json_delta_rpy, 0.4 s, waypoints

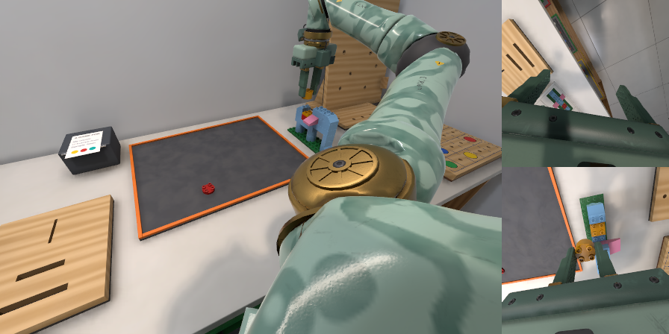R 228 -725 169, 0 -1 -100, -71 -70 0, 30. L 511 110 236, 1 0 -100, 0 100 0, 110. Base. Head -73 39. Camera 207 -82 389, 23 -74 -64, -96 -29 0

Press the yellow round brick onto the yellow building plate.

{"right": {"position": {"x": -16.8, "y": -23.5, "z": -16.2}, "rotation": {"roll": -0.4, "pitch": 0.6, "yaw": -2.2}, "grip": 0.19}, "left": {"position": {"x": -0.1, "y": 0.0, "z": 0.0}}, "base": {"forward": -0.2, "left": 0.0, "turn_left": 0.0}}
